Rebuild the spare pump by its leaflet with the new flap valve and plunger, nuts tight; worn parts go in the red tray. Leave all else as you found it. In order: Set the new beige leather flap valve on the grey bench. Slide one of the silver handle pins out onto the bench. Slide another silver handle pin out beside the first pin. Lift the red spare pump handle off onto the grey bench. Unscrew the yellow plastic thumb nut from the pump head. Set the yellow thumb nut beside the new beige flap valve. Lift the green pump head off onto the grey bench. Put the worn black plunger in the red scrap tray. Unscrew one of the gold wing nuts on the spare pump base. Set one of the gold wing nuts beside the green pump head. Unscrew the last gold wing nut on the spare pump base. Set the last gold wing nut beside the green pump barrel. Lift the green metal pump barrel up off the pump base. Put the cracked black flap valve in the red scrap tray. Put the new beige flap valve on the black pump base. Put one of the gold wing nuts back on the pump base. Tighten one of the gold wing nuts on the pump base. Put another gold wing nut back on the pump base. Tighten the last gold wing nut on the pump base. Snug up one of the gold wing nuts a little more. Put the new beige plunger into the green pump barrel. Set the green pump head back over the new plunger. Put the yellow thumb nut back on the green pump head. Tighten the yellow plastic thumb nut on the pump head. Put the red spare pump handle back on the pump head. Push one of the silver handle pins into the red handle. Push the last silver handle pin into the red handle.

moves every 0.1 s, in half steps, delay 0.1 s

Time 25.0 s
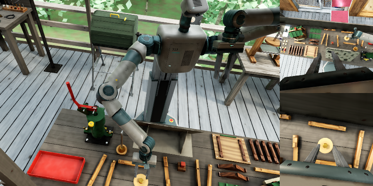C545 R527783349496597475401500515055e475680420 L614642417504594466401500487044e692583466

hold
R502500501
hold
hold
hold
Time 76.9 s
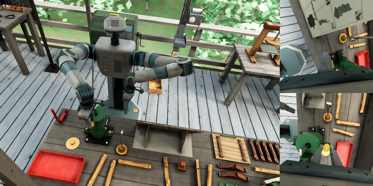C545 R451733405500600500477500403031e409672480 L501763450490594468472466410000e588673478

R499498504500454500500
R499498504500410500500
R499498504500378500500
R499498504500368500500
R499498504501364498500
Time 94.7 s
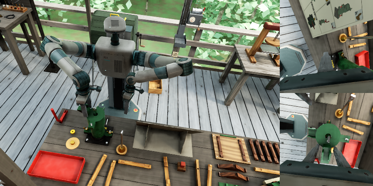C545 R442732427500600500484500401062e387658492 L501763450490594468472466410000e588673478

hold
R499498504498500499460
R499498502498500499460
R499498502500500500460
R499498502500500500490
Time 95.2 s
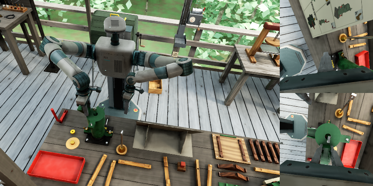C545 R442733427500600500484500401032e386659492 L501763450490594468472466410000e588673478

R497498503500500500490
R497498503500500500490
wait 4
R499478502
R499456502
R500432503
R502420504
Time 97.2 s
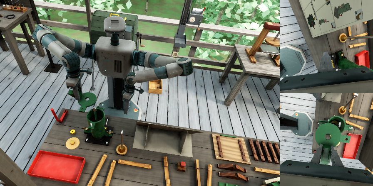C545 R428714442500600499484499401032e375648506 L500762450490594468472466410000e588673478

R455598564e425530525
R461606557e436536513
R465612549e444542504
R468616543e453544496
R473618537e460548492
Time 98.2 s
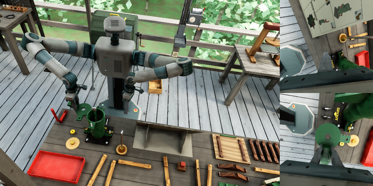C545 R413766461499600500484500401032e351665509 L500763450490594468472466410000e588673478

R484606518e463598473
R488590514e474582478
R494572510e487558481
R496560507e496544483
R500544506e503530484
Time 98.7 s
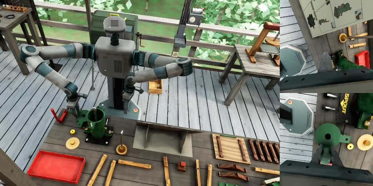C545 R410789464499600500484500401032e344684503 L500763450490594468472466410000e588673478

R502530501e502522489
R502514501e504512493
Re500508497
hold
hold
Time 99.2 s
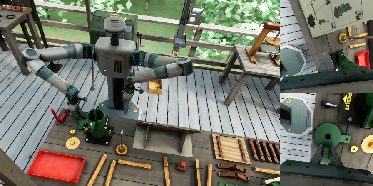C545 R410795464500600500484500401032e344688501 L500763450490594468472466410000e588673478

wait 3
R502494501
R504494501
hold
R502494501498500499500
R502494501
hold
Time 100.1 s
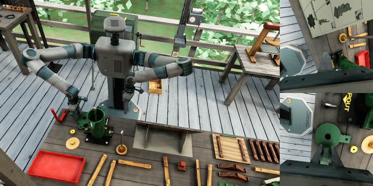C545 R410795464500600500484500401032e344688500 L500763450490594468472466410000e588673478

hold
R502498501500500500530
hold
R500498503
hold
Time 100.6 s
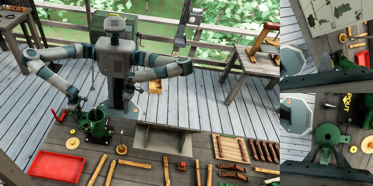C545 R410795464500600500484500401062e345688500 L500762450490594468472466410000e588673478

R500488503
R500466503
R500440503e498466517
R500422503e497456524
R502412501e499454526
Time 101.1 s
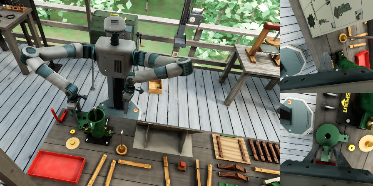C545 R410789464500600500484500401062e344686502 L500763450490594468472466410000e588673478

R503410500497504500500e499456526
R508412497493514502488e504454522
R516414490486528501500e514446520
R530410484479542500500e527436518
R544400477474552499500e540424518
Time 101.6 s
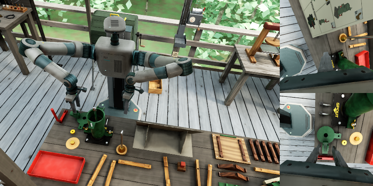C545 R412770462499600494474494404050e344675508 L500763450490594468472466410000e588673478

R556390472471558496500e551416518
R563384470468560494500
R569382467468558491500
R571384467467558490500
R577386463466558487500e582420518
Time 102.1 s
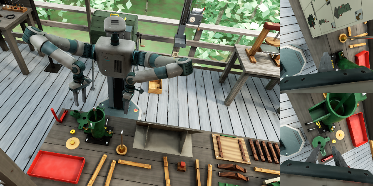C545 R425746456496596473436477427050e355656513 L501763450490594468472466410000e588673478

R578388462466558484500e588420521
R582390457465558480500e592426522
R583392453461560474500e594432520
R581404449460560470500e595442519
R574416445458558466500e593450518
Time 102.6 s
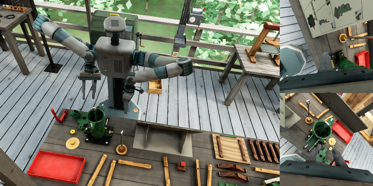C545 R443722446492587451408475470050e374639517 L501762450490594468472466410000e588673478

R562436447459554467500e585464512
R548456451464546469500e570474505
R533476459470536474500
R520490465477526478500
R508502472483518486500
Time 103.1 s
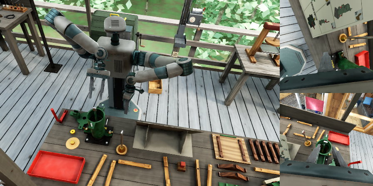C545 R455711435489574433401494509050e392631520 L501762450490594468472466410000e588673478

R500512479
R498514487
hold
hold
R499500502
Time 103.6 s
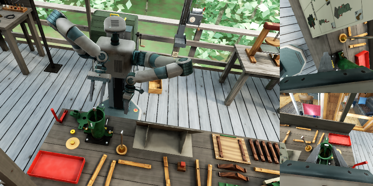C545 R455713431489571430401500515050e395631518 L501763450490594468472466410000e588673478

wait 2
R497498503
hold
R495496503
R495496503
hold
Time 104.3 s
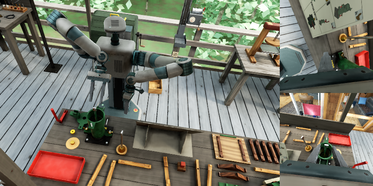C545 R455713431489571430401500515050e395632518 L501763450490594468472466410000e588673478

hold
hold
R497514492
R494530482
R492544472
R492544469e506524466
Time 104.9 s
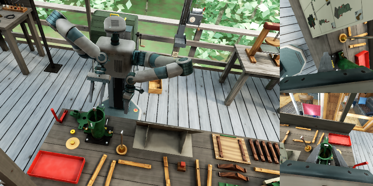C545 R455715430489571430401499515050e395633516 L501762450490594468472466410000e588673478

R493536475e506520471
R494526482e504516477
R497514492e500512484
Re499508492
hold
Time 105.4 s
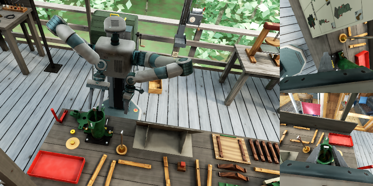C545 R454723424489571430401500515050e396636511 L501763450490594468472466410000e588673478

R497498503500500500460
R497498503500500500460
R497498503500500500468
hold
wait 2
R497480503
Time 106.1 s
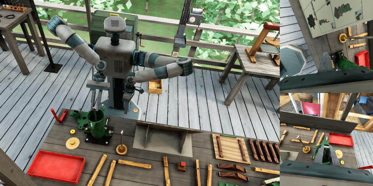C545 R454723424489571430401500515021e396637511 L501763450490594468472466410000e588673478

R497462503
R499444502498500499500
R499432504
R499418504e493482526
R499402504e495478530
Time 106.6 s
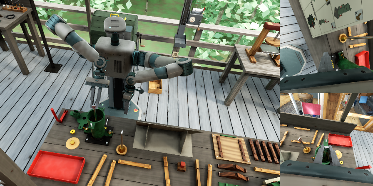C545 R454716424489571431401500515021e395635513 L501763450490594468472466410000e588673478

R499392502e495480530
R497388503e494482529
R497386503e496486526
R497386503e499486523
R499384502e504488520
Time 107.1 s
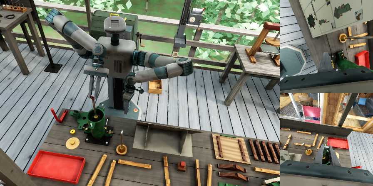C545 R454694424489572431401499515021e393631520 L501763450490594468472466410000e588673478

R494388500e504490517
R469404489e488496511
R437426477e466506505
R405462460e444518494
R387494447e434530482
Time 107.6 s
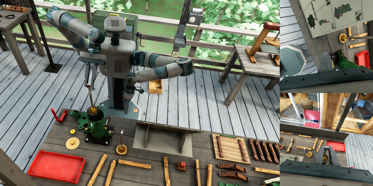C545 R450673422489571431401500515021e391629524 L501762450489594468472466410000e588673478

R385524437e434538472
R392542433e439544466
R402556430e446548461
R409564431
R413572432
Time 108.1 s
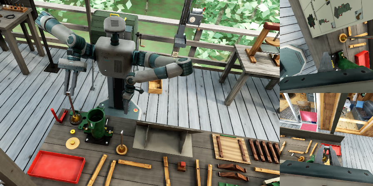C545 R426678408489570430401500515021e377637519 L500763450490594468472466410000e588673478

R416578432
R419580432
R420582433
R422582435
R420582436e477562453
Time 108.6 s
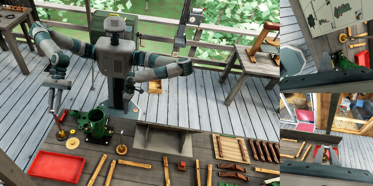C545 R408695392489570430401500515021e368649510 L500763450490594468472466410000e588673478

R419582435e481562455
R419580435
R420578436
R422574440
R437566453
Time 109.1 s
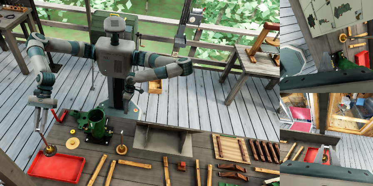C545 R390714376489571430401500515021e362662502 L500763450490594468472466410000e588673478

R454556468
R478542483
R493530496
R500516503
hold
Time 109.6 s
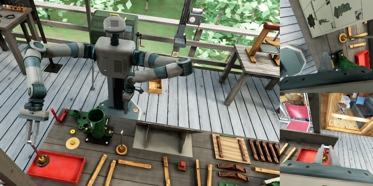C545 R381727369489571430401500515021e359672497 L500763450490594468472466410000e588673478

hold
hold
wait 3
R503494503
R505494504
hold
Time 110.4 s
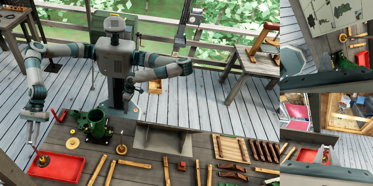C545 R381729369489571430401500515021e359672496 L500763450490594468472466410000e588673478

hold
R500494503
hold
R500498503
R499518504
R499542504
R498562506e483544486
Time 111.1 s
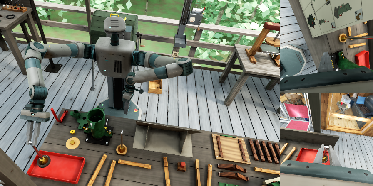C545 R381729369489571430401500515021e359673496 L500763450490594468472466410000e588673478

R500566506e480556483
R500554506
R502538504
R502518504
hold
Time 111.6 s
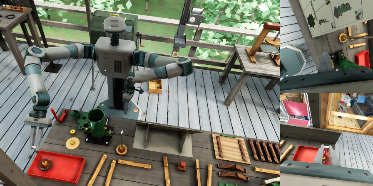C545 R381742369489571430401500515021e356681495 L500763450490594468472466410000e588673478

hold
hold
R500496503500500500535
hold
hold
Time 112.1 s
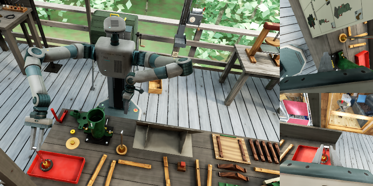C545 R381743369489571430401500515042e356681494 L500763450490594468472466410000e588673478

hold
R500498503
R501478511
R503456521
R505434531
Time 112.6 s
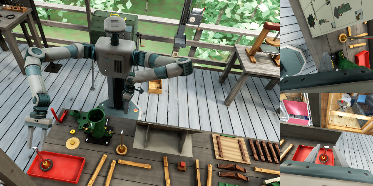C545 R381743369489571430401500515056e356681494 L500763450490594468472466410000e588673478

R508428536500496503500
R516436543501488511500
R526454552501478520460
R543476566502466531460e487464534
R555494580503458539460e487462536
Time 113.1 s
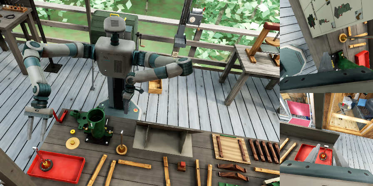C545 R384730377490570430401495509047e353673501 L500762450490594468472466410000e588673478

R568510596504452544484e490464536
R575522602504452544500e489474531
R581534605503454542500e484496518
R581542602501456541500e489504506
R581550599503458539500
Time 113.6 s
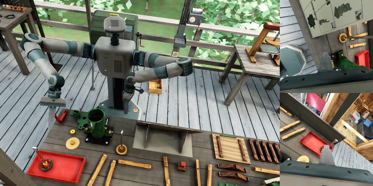C545 R398732397492568427410464476000e349666509 L501762450490594468472466410000e588673478

R582554595503458539500
R583558593503458539500e527490484
R582562592503460539500e535490475
R579568589501460541500e546492466
R577574585501458541500
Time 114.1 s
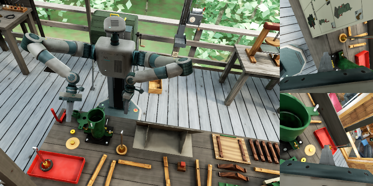C545 R415744417495567426436440451000e352665508 L500763450490594468472466410000e588673478

R575580578500456543500e545528441
R569580570500456543500e551538435
R556574557499460541500e548546436
R544564541500464537500e537552445
R532552528499472528500e524548457
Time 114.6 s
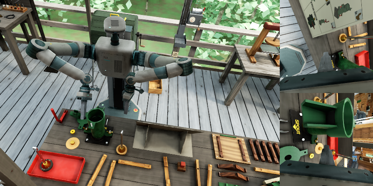C545 R431761433497565424477426437000e363670496 L500762450490594468472466410000e588673478

R521540516500478521500
R510530506499486513500
R504524498
R500516497500498503500
hold
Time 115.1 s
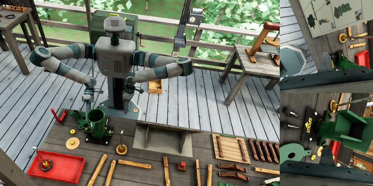C545 R436770437499564423499423436000e367677489 L501763450490594468472466410000e588673478

hold
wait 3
R499500502
R497500500
hold
hold
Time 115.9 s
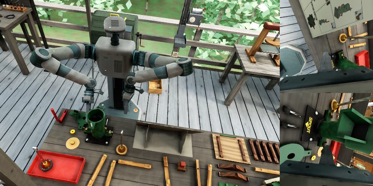C545 R435771436499564423499423436000e368678488 L501763450490594468472466410000e588673478

hold
R498508493e487526494
R497518485e478550489
R496530480
R495532485
R497528492
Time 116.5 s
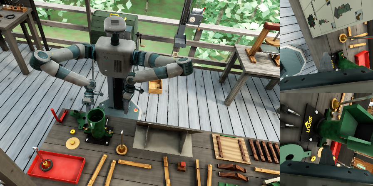C545 R435774434499565424499424435000e365684487 L501762450490594468472466410000e588673478

R496520499
R483512501
R469504499e460524516
R461500493e446532522
R466498484e453528520
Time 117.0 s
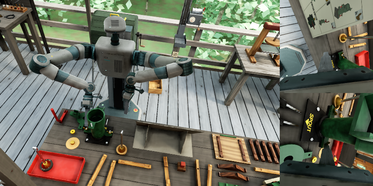C545 R432779432499564423499423436000e362689487 L501763450490594468472466410000e588673478

R478498473e474516512
R489498464e495506503
R497498461
R500498455
R512500455
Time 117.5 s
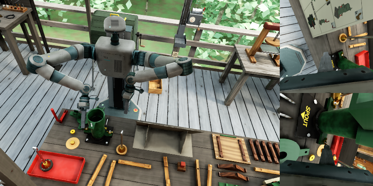C545 R428778427499564424499424436000e356692489 L501762451490594467472466410000e588673478

R530502460
R551498478e550500470
R561496494e554500468
R557496517e551502472
R545498537e535502480
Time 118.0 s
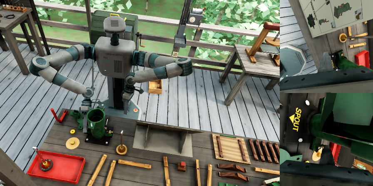C545 R434779420499564423499423436000e363692485 L500763450490594468472466410000e588673478

R524500555e516502490
R509500566e505502497
R492502562e488502505
R474504554e473504513
R453500533e452502525
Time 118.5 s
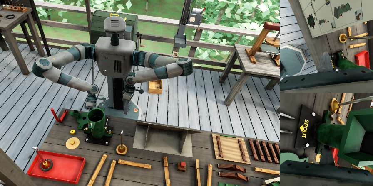C545 R440778429499564423499423436000e368692483 L501763450490594468472466410000e588673478

R437498514e441502534
R434498490e442498537
R442498469e451500532
R465498449e476498516
R486498440e499500502
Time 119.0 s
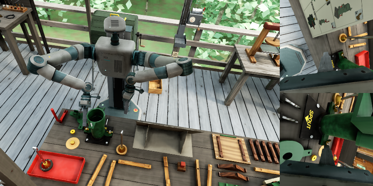C545 R429778431499564423499423436000e357692489 L501763450490594468472466410000e588673478

R513498442e520500486
R533500452e538502475
R555498473e553504466
R562496493e556502466
R559496514e548504473
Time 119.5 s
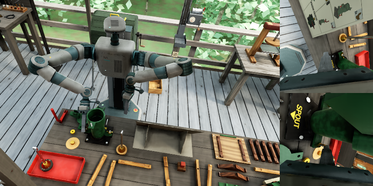C545 R431779420498565424499424435000e361692487 L500763450490594468472466410000e588673478

R548498533e537504479
R526500552e520506489
R512500563e505500497
R492502562
R481502558
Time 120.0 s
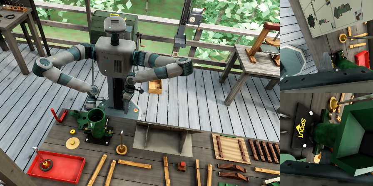C545 R440778426498563423499423437000e368692483 L501763450490594468472466410000e588673478

R480502538
hold
hold
R499498502
hold
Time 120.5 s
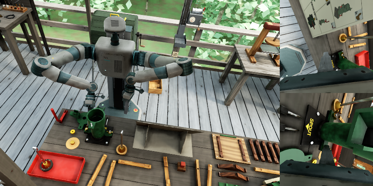C545 R438778433499564423499423436000e365692484 L501762450490594468472466410000e588673478

R493496502
R473498503
R449498501
R438498489e444498534
R441498473e451496532
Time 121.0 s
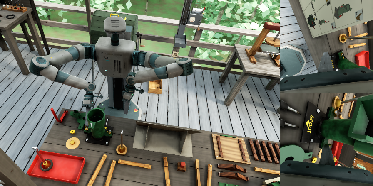C545 R433778433499564423499423436000e362692486 L501763450490594468472466410000e588673478

R463498454e474496517
R483500440e495500503
R509500441e523502486
R530500450
R552498471
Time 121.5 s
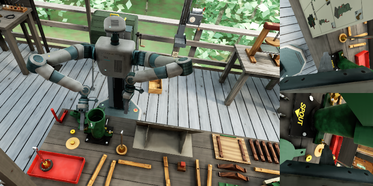C545 R428778422499564423499423436000e357691489 L500763450490594468472466410000e588673478

R562496490
R560496513
R552498529e544498477
R530498547
R513500561
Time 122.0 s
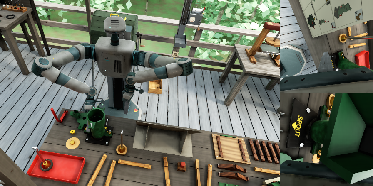C545 R439778422499564423499423436000e367692483 L501763450490594468472466410000e588673478

R493500563
R480502560
R460502542e460498521
R442498518
R435498496
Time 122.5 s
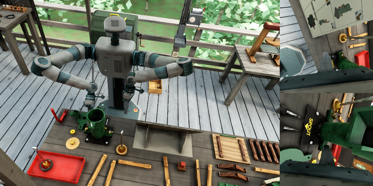C545 R437778433499564423500423436000e365691484 L501762450490594468472466410000e588673478

R437498477
R459500456
R479500442e493498505
R506498439
R526498446
